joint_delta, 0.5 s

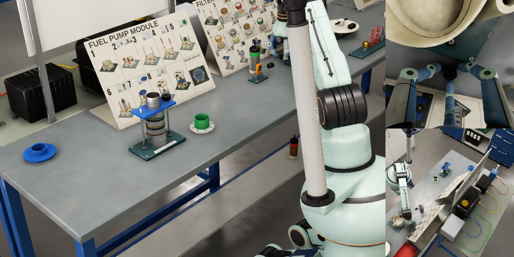R joints 40 43 57 8 72 -120, 482 -404 18, 1 0 -100, 21 98 0, 41, tips 0 -28 147, 25 14 147, -24 15 146. Torso joints 144. Base. Camera -765 1224 910, 64 -57 -51, -69 -72 -5

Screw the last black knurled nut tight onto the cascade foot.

R500500500500499500482t500508500i494497500m508495500 B500500500
